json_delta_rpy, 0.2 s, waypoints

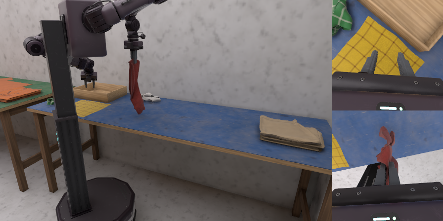R 316 -12 380, 0 0 -100, 46 -89 0, 5. L 130 422 156, 8 46 -88, 94 -32 -8, 43. Base. Camera -232 -1310 576, 48 81 -35, 86 -51 0

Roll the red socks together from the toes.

{"right": {"position": {"x": 1.0, "y": -0.6, "z": -2.2}, "rotation": {"roll": 0.0, "pitch": 0.0, "yaw": -0.1}, "grip": 0.03}, "left": {"position": {"x": 0.0, "y": -0.1, "z": 0.1}}, "base": {"forward": 0.0, "left": 0.1, "turn_left": 0.0}}
